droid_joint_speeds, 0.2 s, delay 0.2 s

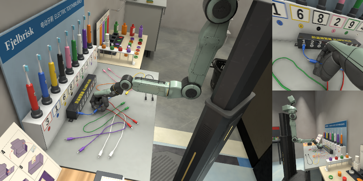R joints -39 -5 94 4 -47 28, 433 349 12, -11 37 -92, 96 28 0, 0, tips 22 42 129, 25 65 132, 8 54 76, -13 52 67. Torso joints 754. Base. Camera -314 815 844, 55 -58 -60, -66 -75 11

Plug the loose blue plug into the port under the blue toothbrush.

[0.25, 0.05, -0.12, 0.63, -0.22, -1.06, 1.00, 0.000, 0.000, 0.000, 0.000, 0.000, 0.000, 0.000, 0.000, 0.000, 0.000, 0.000, 0.000, 0.000, 0.000, 0.000, 0.00]
